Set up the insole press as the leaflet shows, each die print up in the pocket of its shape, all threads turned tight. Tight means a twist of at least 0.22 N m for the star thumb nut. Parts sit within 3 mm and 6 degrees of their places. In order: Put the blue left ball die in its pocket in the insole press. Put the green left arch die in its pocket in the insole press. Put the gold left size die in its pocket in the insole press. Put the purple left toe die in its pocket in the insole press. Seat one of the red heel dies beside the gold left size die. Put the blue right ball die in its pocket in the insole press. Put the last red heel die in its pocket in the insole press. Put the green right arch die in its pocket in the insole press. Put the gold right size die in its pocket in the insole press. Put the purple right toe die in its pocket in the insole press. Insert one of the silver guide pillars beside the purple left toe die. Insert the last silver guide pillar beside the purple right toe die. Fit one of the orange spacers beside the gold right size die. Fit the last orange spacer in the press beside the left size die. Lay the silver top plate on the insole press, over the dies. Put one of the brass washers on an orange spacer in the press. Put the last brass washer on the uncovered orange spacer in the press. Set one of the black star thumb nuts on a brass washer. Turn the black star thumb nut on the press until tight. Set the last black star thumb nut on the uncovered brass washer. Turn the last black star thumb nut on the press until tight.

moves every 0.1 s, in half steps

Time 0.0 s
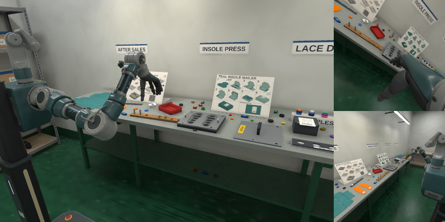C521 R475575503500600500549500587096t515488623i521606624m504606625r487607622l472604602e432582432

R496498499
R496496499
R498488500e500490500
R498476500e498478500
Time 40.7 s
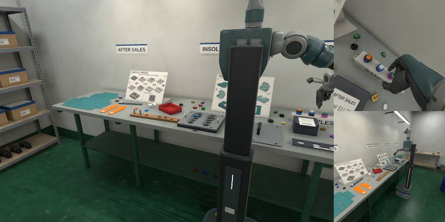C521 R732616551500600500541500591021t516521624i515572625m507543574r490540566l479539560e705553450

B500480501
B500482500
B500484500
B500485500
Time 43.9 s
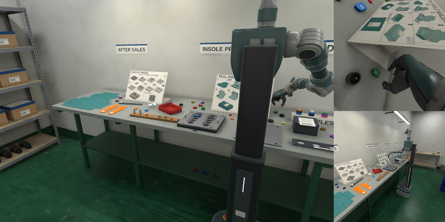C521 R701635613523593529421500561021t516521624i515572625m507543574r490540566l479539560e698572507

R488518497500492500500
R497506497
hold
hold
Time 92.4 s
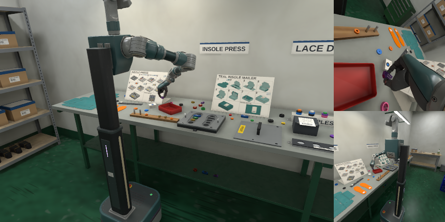C521 R488624663499599514400500497007t516532624i515562625m507545563r490543556l478542551e535546588

B497445499
B497446500
B497448500
B497450500
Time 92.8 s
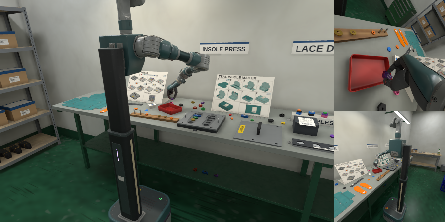C521 R507625651499599514400500497007t516532624i515562625m507545563r490543556l478542551e555546576

B497451499
B497452500
B497455500
B497457500
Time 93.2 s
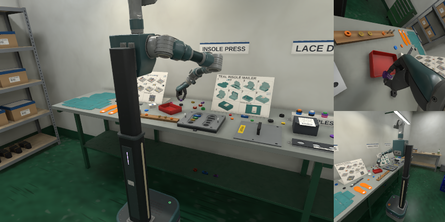C521 R524625640499599514400500497007t516532624i515562625m507545563r490543556l478542551e572546566

B497459500
B498461500
B498464500
B498467499
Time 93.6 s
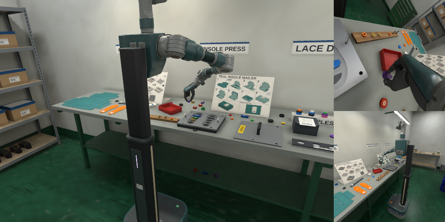C521 R539625631499599514400500497007t516532624i515562625m507545563r490543556l478542551e586546557

B498470500
B499473500
B499476500
B499479500
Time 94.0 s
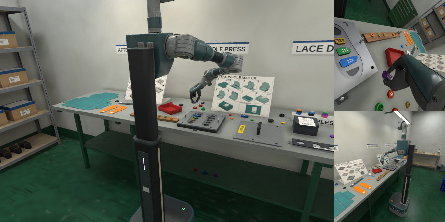C521 R549625625499599514400500497007t516532624i515562625m507545563r490543556l478542551e596546551

B499482500
B499485500
B499489500
B499492500
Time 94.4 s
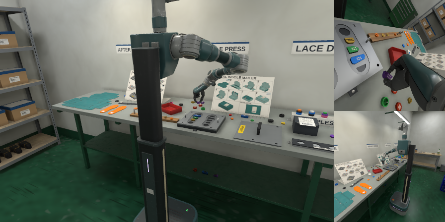C521 R554625622499599514400500497007t516532624i515562625m507545563r490543556l478542551e602546547

B500495500
hold
hold
hold
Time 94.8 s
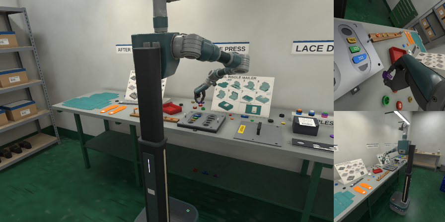C521 R555625621499599514400500497007t516532624i515562625m507545563r490543556l478542551e603546547

hold
hold
R496502491500488500500
R492506480500474500500
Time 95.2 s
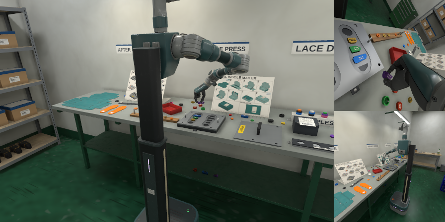C521 R555625621499599514400500494007t516532624i515562625m507545563r490543556l478542551e603546547

R490512463500456500500
R490516444500442500500
R490518432500434500500e496502507
R491516428498432500500
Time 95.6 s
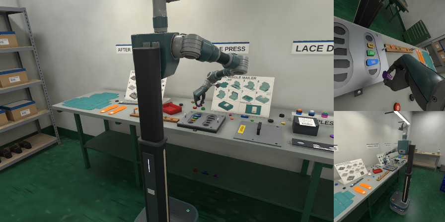C521 R553628610493599513410500457007t516532624i515562625m507545563r490543556l478542551e602548547

R496514446498432500500
R499516467500432500500
R504524493500440500500
R506532510498450498500e465506550
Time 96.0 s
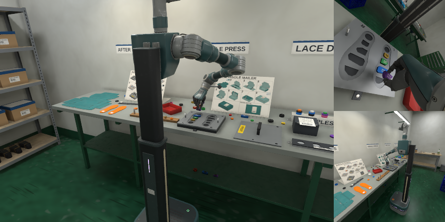C521 R553632602487599509440500420007t516532624i515562625m507545563r490543556l478542551e598549553

R503534513498466498500
R500530508500482500500
R500518502500492500500
hold
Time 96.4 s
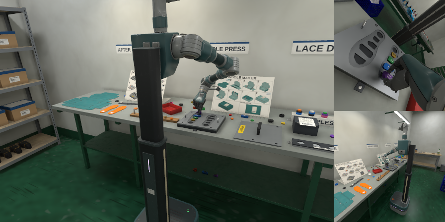C521 R554638604486599506454499411007t516532624i515562625m507545563r490543556l478542551e593551559

R498500500500500498500
hold
R496500499
R496502499500496500500
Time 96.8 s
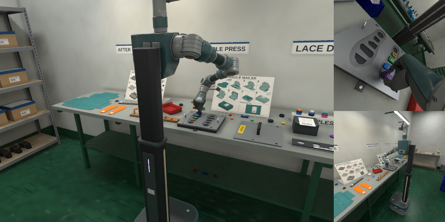C521 R554639605487599507454500411007t516532624i515562625m507545563r490543556l478542551e593551559

R494506501500492500500
R496510501500492500500
R496510499t500516495
R498508500
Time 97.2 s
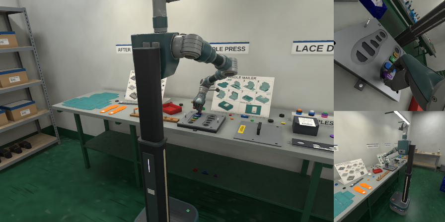C521 R554641605486599506458499409007t515532624i515562625m507545563r490543556l478542551e591552560

R498506500
R498504500
hold
hold
Rt500508498i501492498
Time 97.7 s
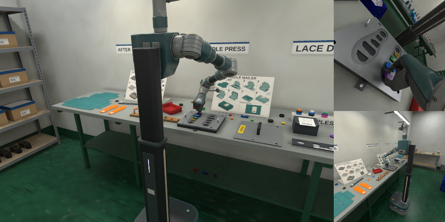C521 R554641605486599506458500409007t514532624i515562625m507545563r490543556l478542551e591553560

Rt500501500i500499500
Rt500499500i500501500
Rt500499500i500502500
Rt500498500i500502500
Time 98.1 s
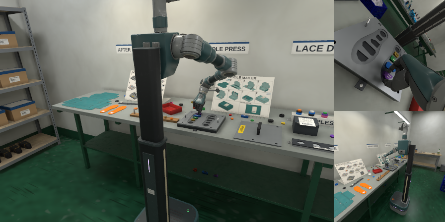C521 R554641605486599506458500409010t514530624i515563625m507545563r490543556l478542551e591553561

Ri500503500
hold
Rt500499499
R496490501500506500500t500494499i499507500m500499502r500499502l500499501
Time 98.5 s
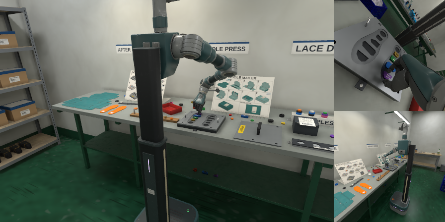C521 R554641605486599506458500409011t514529624i515565625m507545563r490543556l478542551e591553560

R495468505500516500500t501488500i500514500m500499506r500498504l500499503
R493454515500534498500t501489501r500497505l501498506
R488452526498558498500i500506500m500500506r500499506e522480482
R486462538497574497500m499500505e518486483
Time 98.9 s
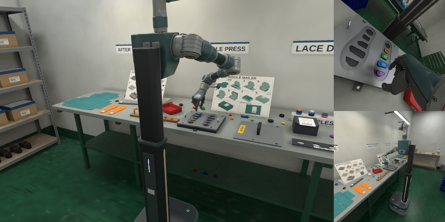C521 R553633609490599509432500427029t515517624i515578625m507544570r490540562l479539556e595550557

R487470548497580497500i500499500m499500505r500500504l500500502e514494485
R490478557497580497500r500500502l500500502e508500490
R492484564497580497500r500500502e505498495
R493488568497580497500l500500502
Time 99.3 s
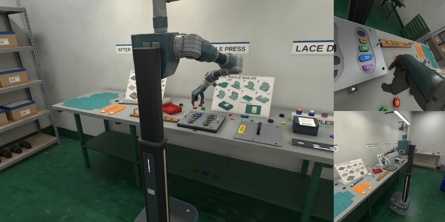C521 R551629622497600508403499476030t515516625i515578625m506544574r490541565l478539559e597549555

R494488572496580499500
R497490577496580499500
R501494580496580501500e490494518
R501500580496580501500
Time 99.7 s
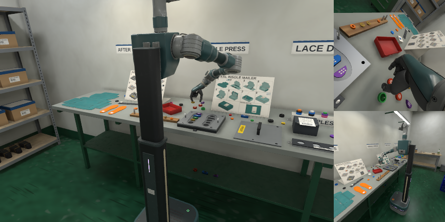C521 R552627638501600504406499534030t515516625i515578625m506544574r490541566l478539560e596548557

R499508578496580501500
R497518571497576503500
R495530560497572503500e474498535
R494538546500558502500e474496535
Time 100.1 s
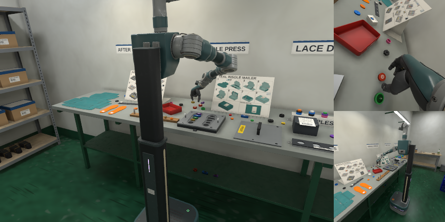C521 R552631651499600500433500574030t515516625i515578625m506544574r490541566l478539560e592547563

R494538529500540500500e476500527
R495528513500522498500e482506517
R495512503
hold
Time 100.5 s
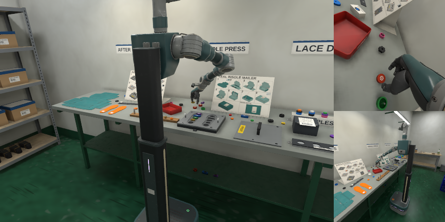C521 R551637655499600500448500586030t515516625i515578625m506544574r490541566l478539560e588547567

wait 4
R496500499
hold
hold
hold
R495512497
R495526497
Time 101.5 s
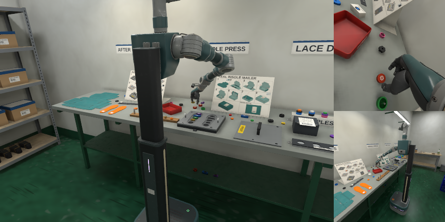C521 R551638655499600500448500585030t515516625i515578625m506544574r490541566l478539560e588548568

R495534497
R496534499
R496530499
R497524497t500503500i500498500
